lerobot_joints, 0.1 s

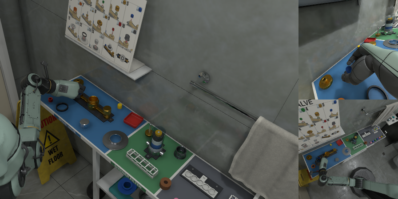R joints -56 39 69 -53 -81 126, 649 515 71, 64 42 -65, 55 -84 0, 21, tips 19 28 149, 20 84 150, 8 52 88, -14 48 79. Torso joints 493. Camera 7 -450 988, 61 47 -64, 68 -72 12
{"j1.pos": -56.3, "j2.pos": 38.7, "j3.pos": 69.4, "j4.pos": -53.4, "j5.pos": -81.5, "j6.pos": 125.7, "grip.pos": 18, "thumb_x.pos": 19.5, "thumb_y.pos": 28.1, "thumb_z.pos": 148.7, "index_x.pos": 20.0, "index_y.pos": 84.4, "index_z.pos": 150.3, "middle_x.pos": 8.2, "middle_y.pos": 52.1, "middle_z.pos": 88.3, "ring_x.pos": -13.6, "ring_y.pos": 48.4, "ring_z.pos": 79.0, "t1.pos": 492.8}

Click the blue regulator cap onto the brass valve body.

{"j1.pos": -57.2, "j2.pos": 39.3, "j3.pos": 67.5, "j4.pos": -53.9, "j5.pos": -81.4, "j6.pos": 127.4, "grip.pos": 18, "thumb_x.pos": 19.4, "thumb_y.pos": 27.8, "thumb_z.pos": 148.3, "index_x.pos": 19.9, "index_y.pos": 84.0, "index_z.pos": 150.3, "middle_x.pos": 8.2, "middle_y.pos": 52.3, "middle_z.pos": 88.9, "ring_x.pos": -13.6, "ring_y.pos": 48.4, "ring_z.pos": 79.3, "t1.pos": 492.8}
